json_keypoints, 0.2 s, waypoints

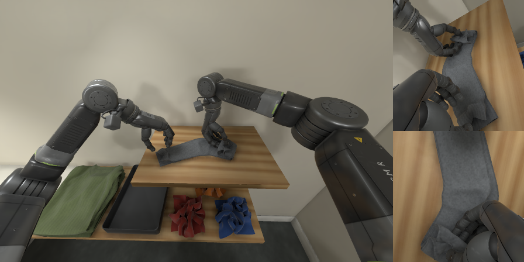R 469 -98 366, -34 -63 -70, 33 61 -72, 20, tips 15 29 124, 21 64 125, 4 64 126, -12 65 121, -27 67 110. L 425 129 393, 1 -2 -100, -42 91 -2, 36, tips 15 -21 124, 21 -73 125, 4 -72 126, -13 -73 121, -28 -75 109. Base. Head 0 35. Camera 81 1 703, 81 0 -58, 0 -100 0
{"right": {"points": [509.9, -21.9, 449.3, 462.8, -110.2, 380.3, 475.8, -85.7, 351.6], "thumb": [15.0, 29.2, 124.2], "index": [20.8, 64.2, 125.3], "middle": [4.0, 64.1, 125.5], "ring": [-12.2, 65.1, 121.2], "little": [-27.3, 66.6, 109.6]}, "left": {"points": [423.7, 130.8, 513.1, 413.0, 154.0, 392.6, 436.3, 103.1, 393.7], "thumb": [15.3, -21.4, 124.3], "index": [21.1, -72.5, 125.0], "middle": [4.0, -72.2, 125.6], "ring": [-12.7, -72.6, 121.4], "little": [-27.9, -75.2, 109.1]}, "base": [0.0, 0.0, 0.000], "head": [0.001, 0.618]}

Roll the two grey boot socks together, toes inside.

{"right": {"points": [511.2, -18.9, 452.3, 464.0, -107.3, 383.3, 477.1, -82.7, 354.5], "thumb": [15.0, 29.0, 124.5], "index": [20.8, 64.8, 125.2], "middle": [3.9, 64.1, 125.6], "ring": [-12.2, 65.2, 121.2], "little": [-27.2, 66.8, 109.6]}, "left": {"points": [423.8, 130.8, 513.1, 413.0, 154.2, 392.6, 436.3, 103.3, 393.6], "thumb": [15.4, -21.5, 124.3], "index": [21.1, -72.6, 125.0], "middle": [4.0, -72.3, 125.5], "ring": [-12.5, -72.2, 121.4], "little": [-27.4, -75.0, 109.8]}, "base": [0.0, 0.1, 0.000]}
